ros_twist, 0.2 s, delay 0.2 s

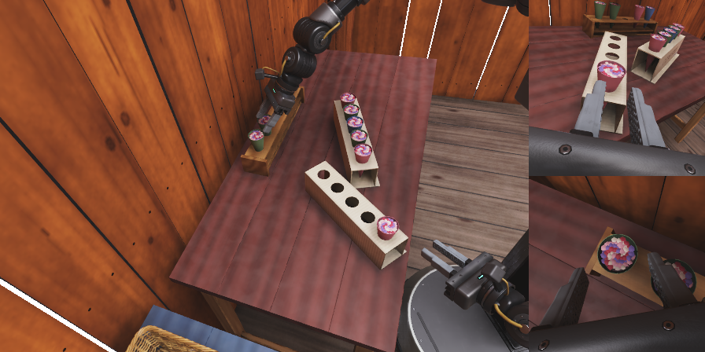R 586 -549 176, 60 4 -80, 7 -100 0, 63. L 332 -16 170, 33 -92 -21, -94 -33 -2, 24. Base. Camera 684 295 899, -5 -66 -75, -97 22 -12

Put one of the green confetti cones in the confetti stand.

right_twist: {linear: {x: 0.066, y: 0.005, z: -0.088}, angular: {x: 0.00, y: 0.00, z: 0.00}}
right_gripper: {position: 0.060}
left_twist: {linear: {x: 0.000, y: 0.000, z: 0.000}, angular: {x: 0.00, y: 0.00, z: 0.00}}
left_gripper: {position: 0.024}
cmd_vel: {linear: {x: 0.000, y: 0.000}, angular: {z: 0.00}}
